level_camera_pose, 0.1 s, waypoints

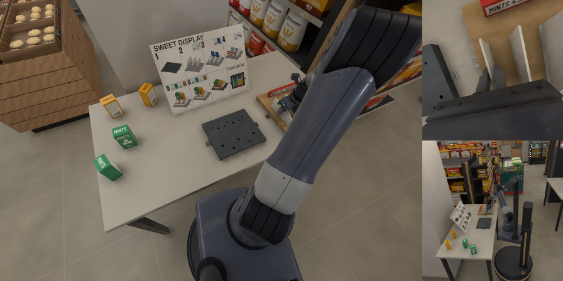R 319 604 526, -12 95 27, 91 0 42, 13. Base. Head -9 58. Camera 1505, 0 85 52, 100 0 0
R580651381488595527591500542013 B500500500 E500500

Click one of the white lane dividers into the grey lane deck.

R580651381488596526591500542000 E499500
